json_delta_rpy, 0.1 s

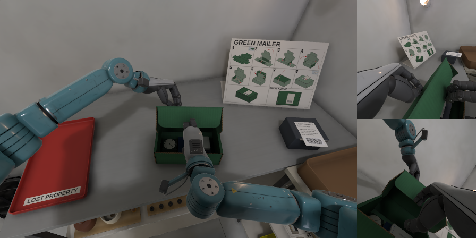R 453 -27 962, 64 7 -76, 77 -3 64, 50, tips 15 14 124, 21 80 125, 4 79 125. L 550 9 1003, -32 -45 -83, -82 57 0, 0, tips 14 -48 121, 22 -53 125, 3 -49 124. Base. Head 0 48. Camera 131 0 1411, 67 0 -74, 0 -100 0

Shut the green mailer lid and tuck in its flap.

{"right": {"position": {"x": -5.3, "y": -0.4, "z": -3.6}, "rotation": {"roll": 0.4, "pitch": 1.7, "yaw": 0.0}, "grip": 0.53}, "left": {"position": {"x": -4.9, "y": -0.3, "z": -2.5}, "rotation": {"roll": 0.9, "pitch": -0.5, "yaw": -0.1}, "thumb": {"thumb_x": -1.0, "thumb_y": 2.9, "thumb_z": 0.6}, "index": {"index_x": 0.4, "index_y": -1.8, "index_z": 0.8}}}
